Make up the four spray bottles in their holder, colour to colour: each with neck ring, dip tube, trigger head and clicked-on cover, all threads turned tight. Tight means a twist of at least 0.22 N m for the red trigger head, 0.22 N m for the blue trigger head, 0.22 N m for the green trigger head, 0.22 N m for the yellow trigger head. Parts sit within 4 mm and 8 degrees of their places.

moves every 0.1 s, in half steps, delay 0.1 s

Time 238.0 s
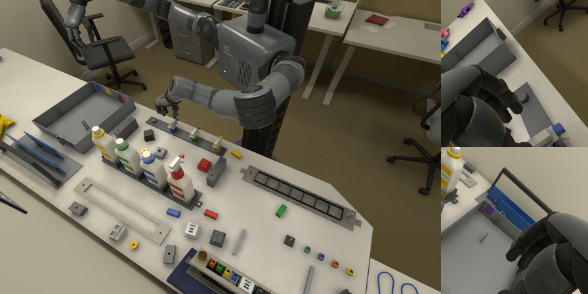C553 R353618485500600500461500408037t516520624i526573625m506574625r487540567e433607542 L444672426500600500588500452035t517479623i526427625m506428625r487460566e522592351

L502542494t500499500i500501500m500501500r500500501
L502538496t501488497i499507499m500507498r500500499
L500530500t499506502i500499501m500498501r500500501
L500518500t499505501
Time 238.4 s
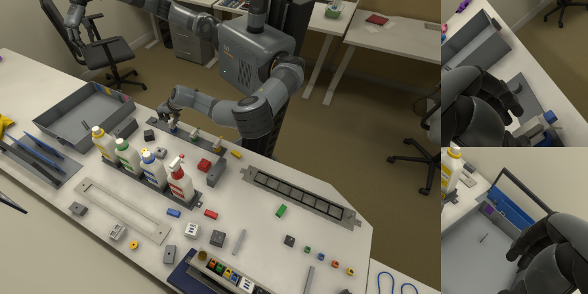C553 R353618485500600500461500408037t516520624i526573625m506574625r487540567e433607542 L444681425500600500588500453023t518471622i526431624m506432624r487460566e521599350

hold
hold
hold
L500500500t500497500i500504500m500503500
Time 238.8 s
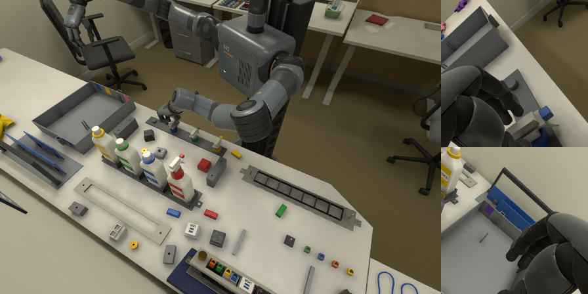C553 R353618485500600500461500408037t516520624i526573625m506574625r487540567e433607542 L444683425500600500588500453029t516476623i526430625m506430625r487460566e521601350

L500504500t500495500i499506500m500505500
L500506500t500495500i499507500m500505500
Lt500496500i499507500m500505500
L502502500t500496500i499507499m500505500
Lt500496500i500502499m500505500
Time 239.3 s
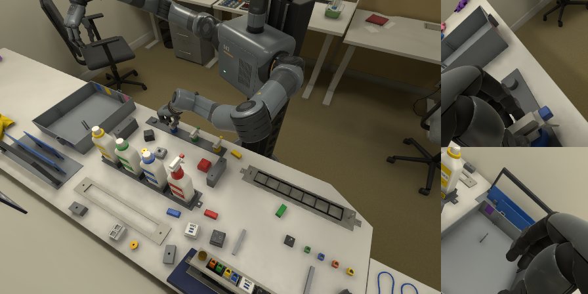C553 R353618485500600500461500408037t516520624i526573625m506574625r487540567e433607542 L444684425500600500588500453018t517471623i525437625m506436625r487460566e521602350

Lt500499500m500505500
Lt501497499i500504499m500502499
Lt501494498i499506499m500502498r500500499
L500498500r500500497
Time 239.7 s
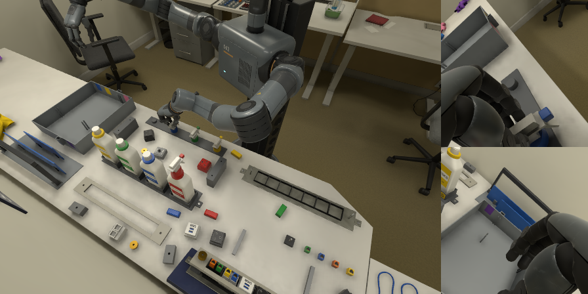C553 R353618485500600500461500408037t516520624i526573625m506574625r487540567e433607542 L444684425499600500588500453014t516470624i525439625m506439625r487460566e521602350

L500480500e500474504
L502458498500498500500
L502452494500484500500t500494499m500502500r500500498
L499456490500470498500t501493498i500505498m500503499
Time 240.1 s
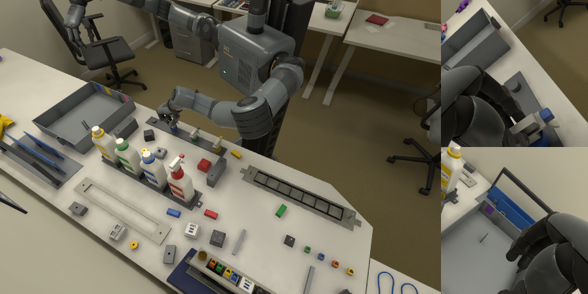C553 R353618485500600500461500408037t516520624i526573625m506574625r487540567e433607542 L444679425500600500589500454011t517468623i525441625m506440624r487460564e521598350

L499462484500464498500
L499464482500462500500t501491497i500506498m500504498r500499498
L499466482500462500500t501490497
L501466482500462500500t501489497i499507498m500505499r500499498
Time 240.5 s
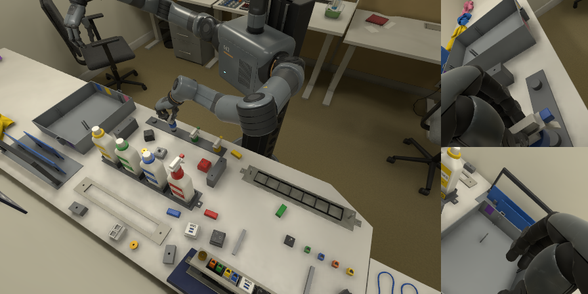C553 R353618485500600500461500408037t516520624i526573625m506574625r487540567e433607542 L444671422500600500597500477010t517468623i525441624m506440624r487459562e524595349

L501466482500462500500t501488497
L499466482500462500500t502487496i499508497m500506498r500500499e496472508
L499466480498462498500t502486496i499509497m500506497r500500499e494472508
L499466478498464498500t502484495i499510497m500507497r500500498e496478508
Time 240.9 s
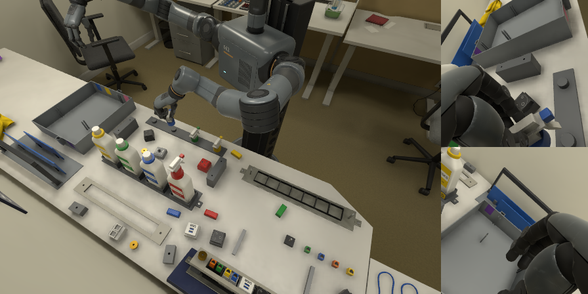C553 R353618485500600500461500408037t516520624i526573625m506574625r487540567e433607542 L444663418500600501600500507010t516467623i525442625m506441624r487458560e524592350

L499466478500464500500e498478508
L499466478500462500500t502482494i499510496m500508496r500499498
L501466478500462500500
L501468478500462498500
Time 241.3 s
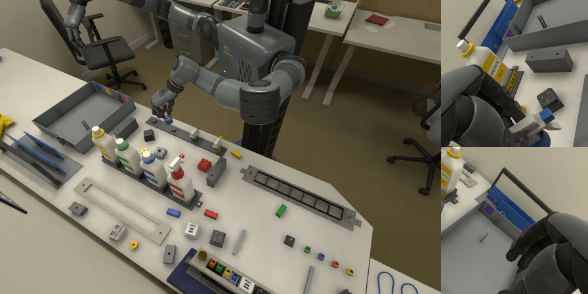C553 R353618485500600500461500408037t516520624i526573625m506574625r487540567e433607542 L443656413500600500594500534009t516467623i524442625m506441624r487458558e524587352

L499470474498462498500
L499472474498462500500
L499472474500462500500
L498472472500462500500
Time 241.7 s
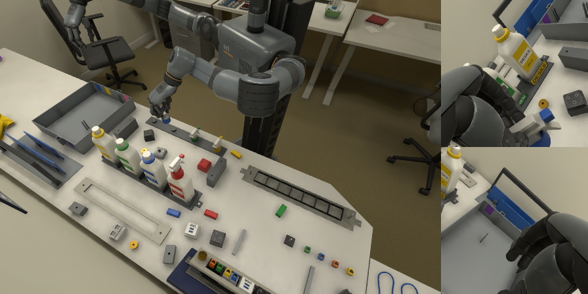C553 R353618485500600500461500408037t516520624i526573625m506574625r487540567e433607542 L443649408500600500580500560009t516467623i524442625m506441624r486457557e523583354

L498474470500462500500e493480514
L498476470500462500500
L498476470500464498500
L498478468500462498500
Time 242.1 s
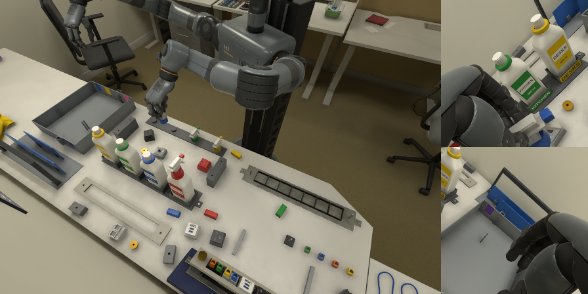C553 R353618485500600500461500408037t516520624i526573625m506574625r487540567e433607542 L443643401499600501559500580009t516467623i524442625m506441624r486457557e521580356

L498480466498462500500
L498482466498462500500
L498482466500462500500
L498482464500462500500e495488510
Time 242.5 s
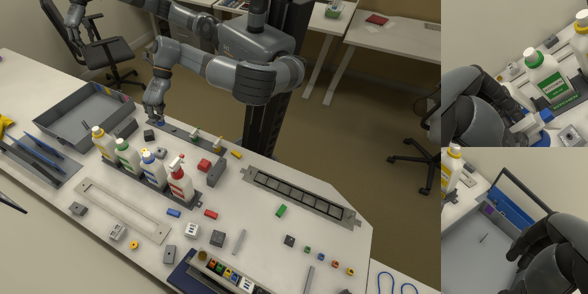C553 R353618485500600500461500408037t516520624i526573625m506574625r487540567e433607542 L442639394500600500534500594009t516467623i524442625m506441624r486457557e520578358

L500484462500462498500e499472518
L500484462500462498500e497468522
L498484464500464500500e497466524
L498486464500464500500e497470524
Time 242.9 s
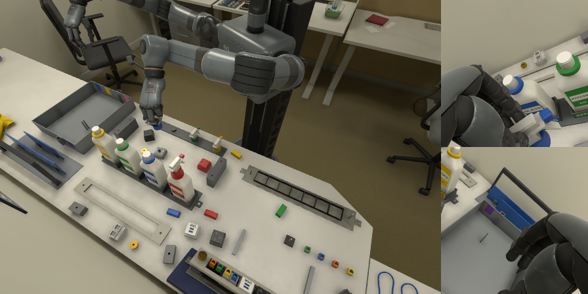C553 R353618485500600500461500408037t516520624i526573625m506574625r487540567e433607542 L442635386500600500506500600009t516467623i524442625m506441624r486457557e519574361

L498486462500462500500e496468528
L498484462500462500500e494466532
L498484462498462500500e492470533
L498486464498462500500e490478531
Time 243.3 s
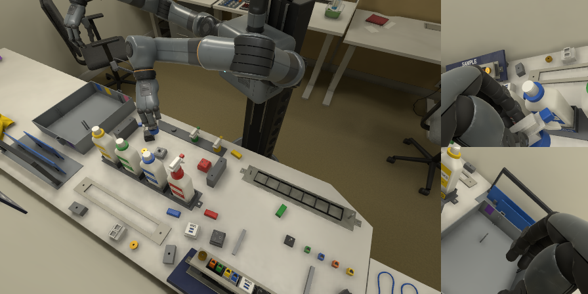C553 R353618485500600500461500408037t516520624i526573625m506574625r487540567e433607542 L442632377500600501477499597009t516467623i524442625m506441624r486457557e518566367

L498484462500462500500e488478533
L498484462500462500500e486478537
L498484462500462500500e484480541
L500484462500462500500e482492533
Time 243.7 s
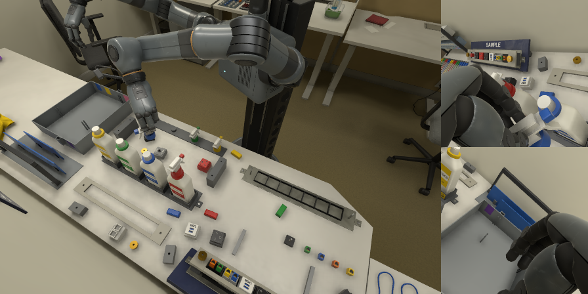C553 R353618485500600500461500408037t516520624i526573625m506574625r487540567e433607542 L441629369500600500450500587009t516467623i524442625m506441624r486457557e516561375

L498484462500462500500e480498529
L498486462500464500500e477506523
L498486462500464500500e477516511
L500486464500464498500
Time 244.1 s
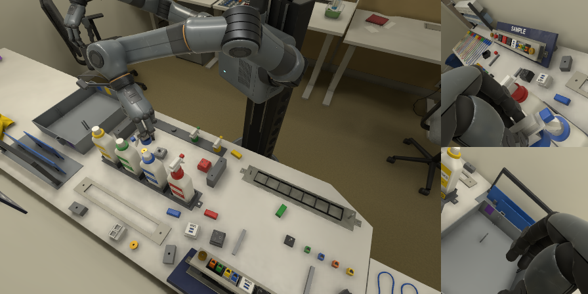C553 R353618485500600500461500408037t516520624i526573625m506574625r487540567e433607542 L441625361500600500428499569009t516467623i524442625m506441624r486457557e512561381

L500490472500472498500
L499494480500482500500
L499496490498490500500
hold
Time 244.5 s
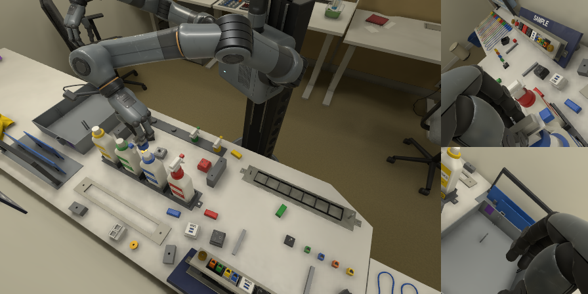C553 R353618485500600500461500408037t516520624i526573625m506574625r487540567e433607542 L441623355500600500415500552009t516467623i524442625m506441624r486457557e508565381

L502500502500500500500
hold
L500502500
L502514498500498500500
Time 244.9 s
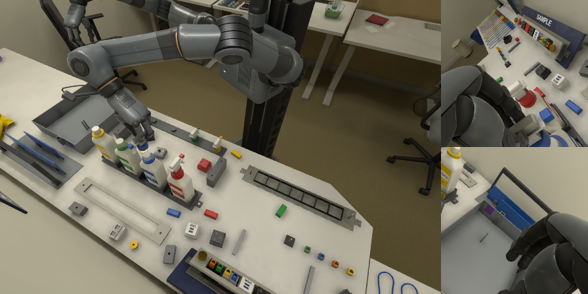C553 R353618485500600500461500408037t516520624i526573625m506574625r487540567e433607542 L441623355500600500414500551009t516467623i524442625m506441624r486457557e507565381

L504530498500494500500
L504534498
L502530498500498500500
L500516500
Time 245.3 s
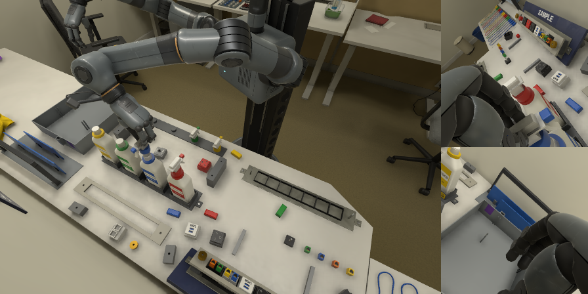C553 R353618485500600500461500408037t516520624i526573625m506574625r487540567e433607542 L441628354500600500412500548009t516467623i524442625m506441624r486457557e507567380

hold
hold
hold
L502506500
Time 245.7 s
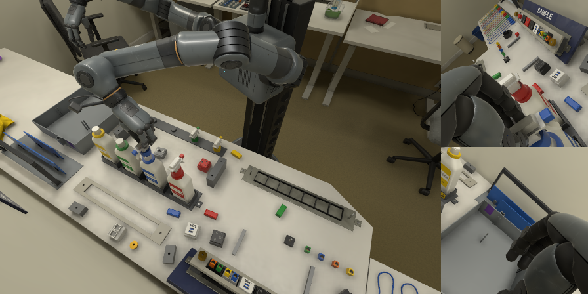C553 R353618485500600500461500408037t516520624i526573625m506574625r487540567e433607542 L441630354500600500412500548009t516467623i524442625m506441624r486457557e507568380

L502514500
L500518500
L500516500
hold
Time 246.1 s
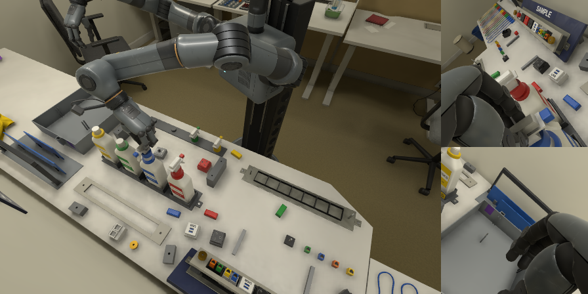C553 R353618485500600500461500408037t516520624i526573625m506574625r487540567e433607542 L441633354500600500412500548009t516467623i524442625m506441624r486457557e506568379

hold
hold
hold
L498510500
L496518500500504500500
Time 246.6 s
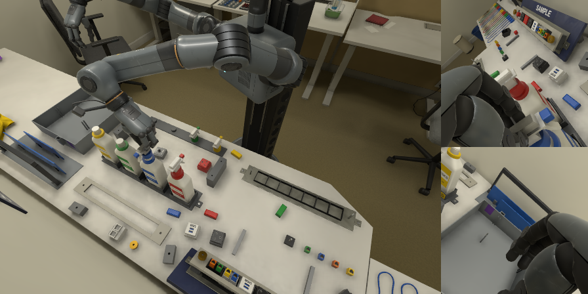C553 R353618485500600500461500408037t516520624i526573625m506574625r487540567e433607542 L441634354500600500412500548009t516467623i524442625m506441624r486457557e506569379

L498514500500524500500e508488500
L500504500500550502500e526468495
L502502498500576502500
L502502496500596502500
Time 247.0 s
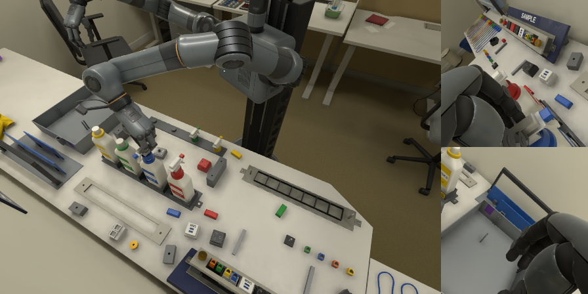C553 R353618485500600500461500408037t516520624i526573625m506574625r487540567e433607542 L440636354500600500423500564009t517468623i524442624m506441624r486457557e509566378

L502502498500606502500e576458466
L502502498500608502500
L500502498500608502500
L500500500500608502500e589494449
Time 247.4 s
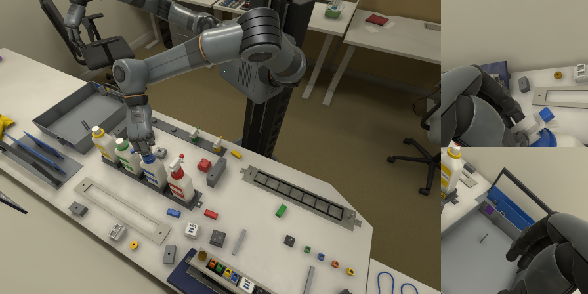C553 R353618485500600500461500408037t516520624i526573625m506574625r487540567e433607542 L441636354500600500487500599009t517468623i524442624m506441624r486457557e524558371

L500500498500608502500
L500500500500608502500e585520449
L500500500500608502500
L498498498500606502500e562532460
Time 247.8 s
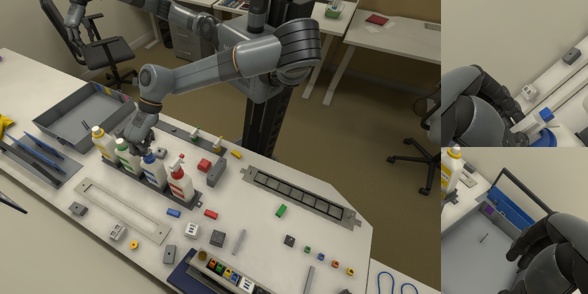C553 R353618485500600500461500408037t516520624i526573625m506574625r487540567e433607542 L440636354501600500563500578009t517468623i524442624m506441624r486457557e542559360

L498498498500596502500
L498498498500586502500
L498496498500580502500e514558461
L498496500500580502500e501580454
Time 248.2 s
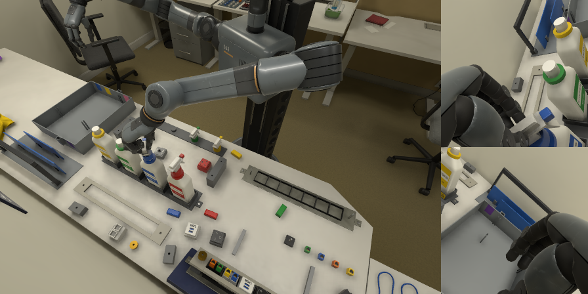C553 R353618485500600500461500408037t516520624i526573625m506574625r487540567e433607542 L440637354501600499599500517009t517468623i524442624m506441624r486457557e552566353

L500498498500582500500e486588459
L500500498500590500500e466588468
L500500500500600500500t502481494m500507498r500500499
L500500502500592500500
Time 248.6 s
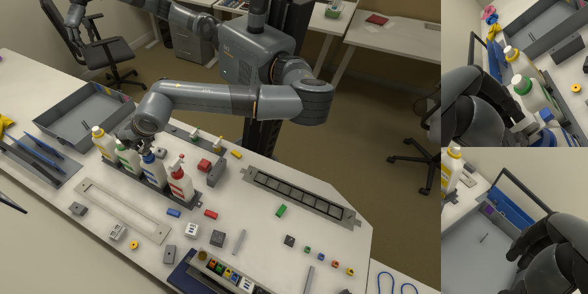C553 R354618485500600500461500408037t516520624i526573625m506574625r487540567e433607542 L440636354500600500590500456009t517467623i524442624m506441624r486457557e549584344

L498500504500574500500
L500500502498546500500
hold
L502498500500504498500
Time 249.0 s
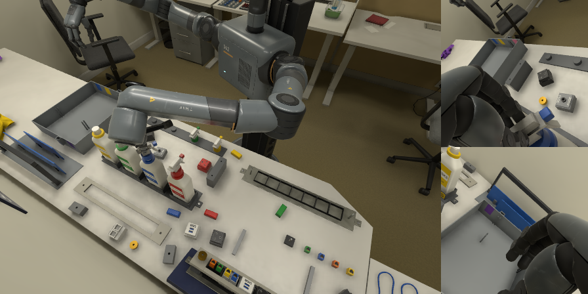C553 R353618485500600500461500408037t516520624i526573625m506574625r487540567e433607542 L439637354499600500553501415009t517467623i525442624m506441624r486457556e537592345

hold
hold
Lt501483494i499509497
Lt500492498i500504499m500503499
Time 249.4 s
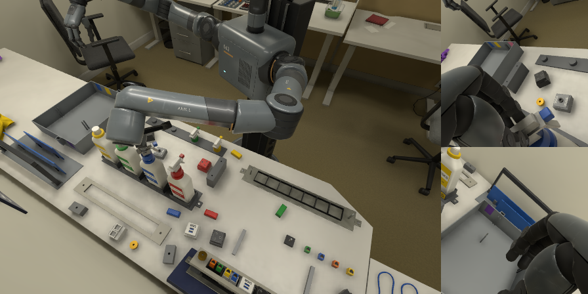C553 R353618485500600500461500408037t516520624i526573625m506574625r487540567e433607542 L439636354500600501552501415009t517467623i525442624m506441624r486457556e536592345

Lt500501500i500499500m500499500
hold
Lt500502500i500499500m500498500
Lt500502500i500498500m500498500
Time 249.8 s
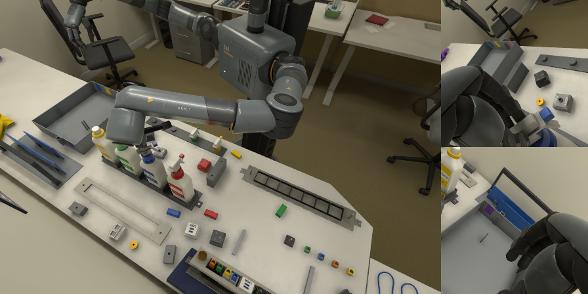C553 R353618485500600500461500408037t516520624i526573625m506574625r487540567e433607542 L440636354500600500552500415013t517469624i525440625m506440625r486457556e536592345

Lt500504500i500496500m500496500
Lt500507500i501491500m500492500r500502505
Lt500505500r500501505
Lm500495500r500501505
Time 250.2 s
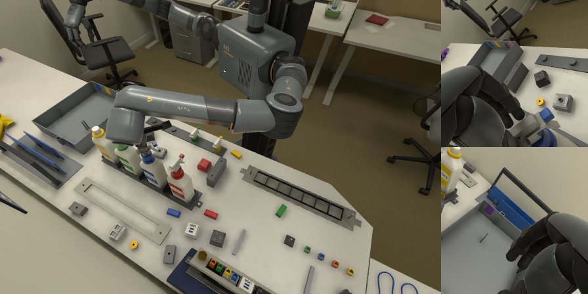C553 R353618485500600500461500408037t516520624i526573625m506574625r487540567e433607542 L439636354500600500552500415024t517474624i525434625m506434625r487459559e536592345

Lr500501506
Lr500501505
hold
Lr500500502
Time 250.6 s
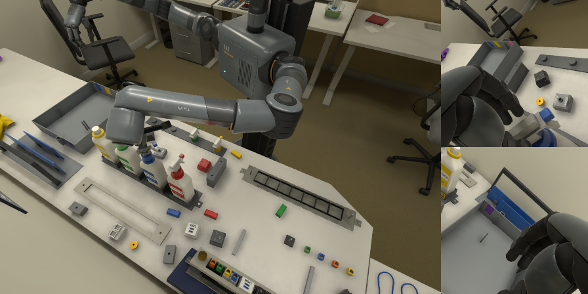C553 R353618485500600500461500408037t516520624i526573625m506574625r487540567e433607542 L439636354500600500552500415029t516476624i526430625m506431625r487460565e536592345

hold
L500486500
L502468500
L502470500500484500500
L502486500500460500500
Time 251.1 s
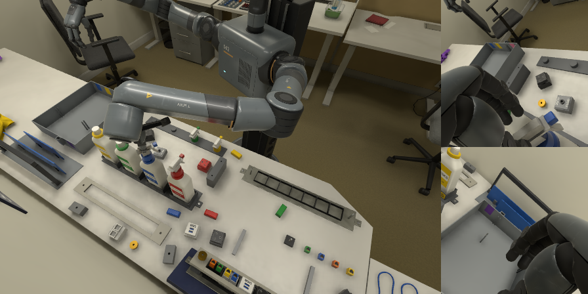C553 R353618485500600500461500408037t516520624i526573625m506574625r487540567e433607542 L439632354500600500553500415029t516476624i526430625m506431625r487460567e536591345

L502496500500432500500e560472493
L502498500500410500500
L502498500500404500500e564452506
L502500502502410500500e547450513
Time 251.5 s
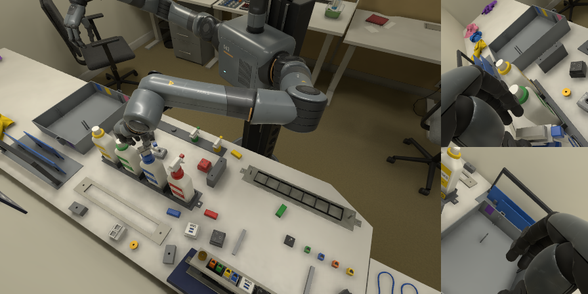C553 R353618485500600500461500408037t516520624i526573625m506574625r487540567e433607542 L440631354501600499590499456029t516476624i526430625m506431625r487460567e547586344

L500500502502414500500
L500502502500414500500
L500502500500412500500
L500502500502406500500e477472515
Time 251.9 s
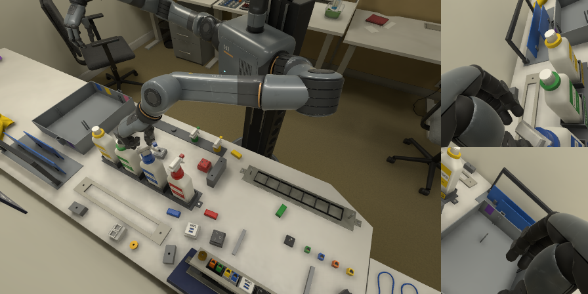C553 R353618485500600500461500408037t516520624i526573625m506574625r487540567e433607542 L440632354501600500598499520029t516476624i526430625m506431625r487460567e554577347

L500502502502400500500
L498500502500398498500
L498500500500396498500e424474532
L500502500500396498500
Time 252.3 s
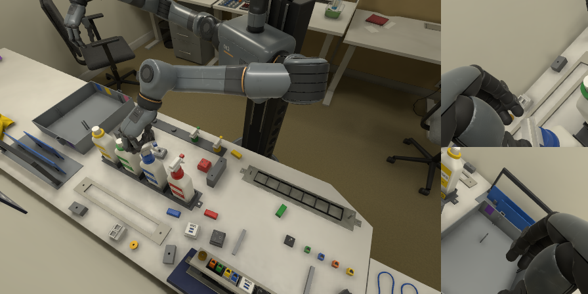C553 R354618485500600500461500408037t516520624i526573625m506574625r487540567e433607542 L440631354500600501559499581029t516476624i526430625m506431625r487460567e545571351

L500502500500396498500e410484545
L500502500500394498500e409484557
L500500502500396498500
L500500504502414498500
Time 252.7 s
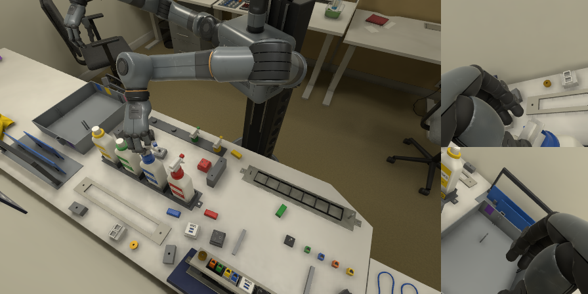C553 R353618485500600500461500408037t516520624i526573625m506574625r487540567e433607542 L440631354499600500485500599029t516476624i526430625m506431625r487460567e527567360

L500502502502434498500
L502500500502462498500e469506522
hold
hold
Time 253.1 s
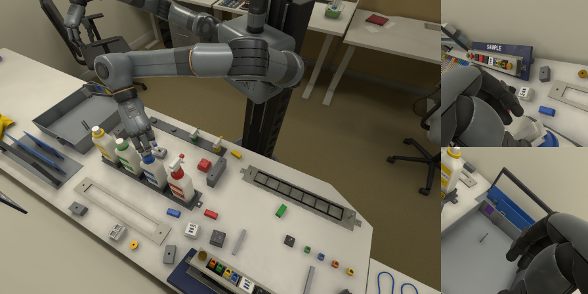C553 R353618485500600500461500408037t516520624i526573625m506574625r487540567e433607542 L439631354499600500447500585029t516476624i526430625m506431625r487460567e516569367

hold
L500518500t500497500i500503500m500502500
L502532500t500495500i499506500m500505500
L502528500t500495500m500505500
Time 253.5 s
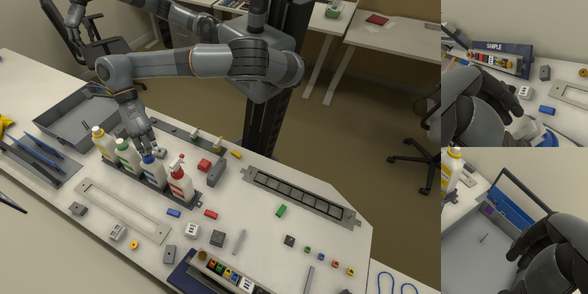C553 R353618485500600500461500408037t516520624i526573625m506574625r487540567e433607542 L440634354500600500447500585026t517475624i525432625m506432625r487460567e516569367

L500516498t500495500i499506500m500505500
L500506500t500496500i499506500m500505500
Lt500496500i499506500m500505500
Lt500501500i500501500m500505500
